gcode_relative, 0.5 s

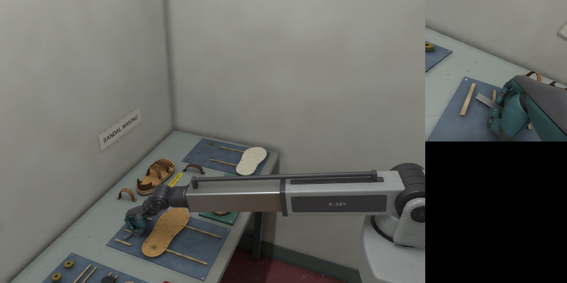R 904 171 808, 6 21 -98, 96 -29 0, 0, tips 18 36 104, 19 59 104, 6 34 83, -8 30 75, -17 31 67. Base. Camera 262 911 1758, 34 -79 -51, -92 -40 0

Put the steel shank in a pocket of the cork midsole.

G91 G1 X-0.3 Y0.7 Z10.3 A0.0 B0.0 C0.0 S0.1
M100 (thumb) 0.2 -2.4 0.5
M100 (index) -0.7 1.0 0.2
M100 (middle) 0.0 -0.9 -3.6
M100 (ring) 0.2 -0.8 -2.9
M100 (little) -0.5 0.5 -2.1
